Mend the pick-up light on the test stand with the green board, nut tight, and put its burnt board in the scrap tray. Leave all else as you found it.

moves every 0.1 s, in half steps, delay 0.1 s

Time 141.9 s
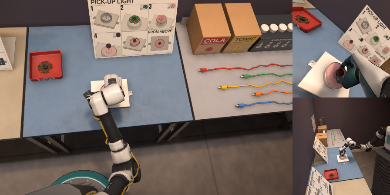C568 R488758351500600500488500599010t515530624i516564626m507545563r490543555l478542551e510745258

R499496496500540500500
R499494496500548500500
R499494496498550498500
R499496496498550498500
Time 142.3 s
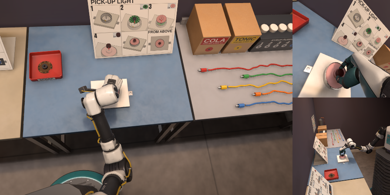C568 R488758351499600500515500599010t514530624i517564626m507545563r490543555l478542551e502748258

R499494496500550498500
R501494496500550498500t508527490
R501494496498550500500
R499494496498550500500
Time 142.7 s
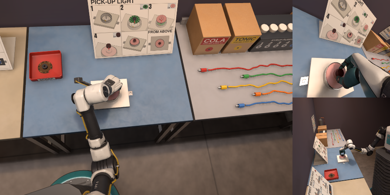C568 R488758351500600501550500587010t513530624i517564626m507545563r490543555l478542551e489749260

R499494496498546498500
R499494496500536498500
R499494494500524500500t510528489
R499496496500494500500
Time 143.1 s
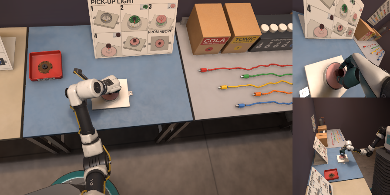C568 R488758351500600501572500569010t511530624i517564626m507545563r490543555l478542551e481747263

Rt512528489
hold
hold
hold
R498496498498500500500t508520493i501479492
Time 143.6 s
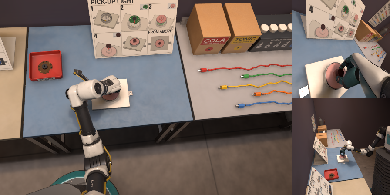C568 R488758351500600501569499573010t513530624i517564626m507545563r490543555l478542551e481748263

R498492498500498500500t503506499i500494499
R499474496t500499500i500501500
R501454496504500503500t500497500i501503500
R501438494512504511500t500495500i501504500m500500501
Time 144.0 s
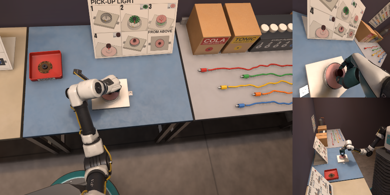C568 R488755351500600501568500573013t513528624i517566626m507545563r490543555l478542551e481747263

R500438492518508520500t501484500i500516499m500499505r500499502l500499501
R502442488521510525500t502474500i499526499m500498507r500498506l501498505
R504444489525510526500t502468499i499532498m500499507r500496506l500498504
R503444484526508524500t501474498i499524498m500500506r500499506l501499506
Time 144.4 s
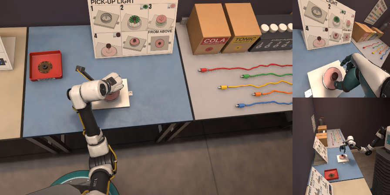C568 R488742350485598516572500569042t514508625i517587626m507543569r490541559l478540554e486746265

R502446482526508524500i499513498r500500504
R502448480526508524500m500500503r500501503l501499504
R501452478522508521500r500500502l500500502
R500460480518506514500r500500502l500500501
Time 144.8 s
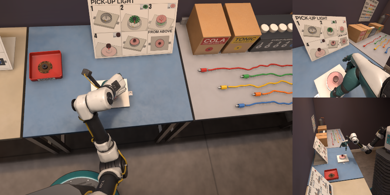C568 R489730347469588537577500564072t515487623i515606624m507543574r490541565l479539559e499747261

R499470485512504509500
R498482491507502506500
hold
hold
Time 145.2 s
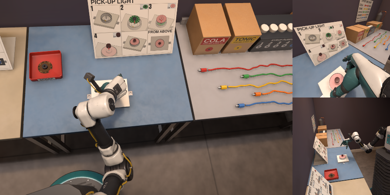C568 R489726345466584543578500562072t515487623i515606624m507543574r490541566l479539560e502747259

hold
hold
hold
hold
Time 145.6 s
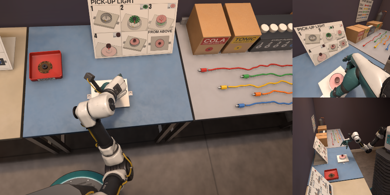C568 R489726346466584543578500562072t515487623i515606624m507543574r490541566l479539560e503747259

hold
hold
hold
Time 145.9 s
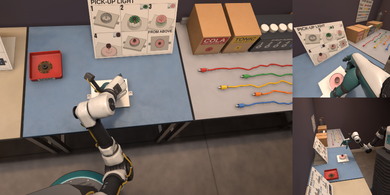C568 R489726346466584543578500562072t515487623i515606624m507543574r490541566l479539560e503747259

hold
hold
hold
hold
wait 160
done
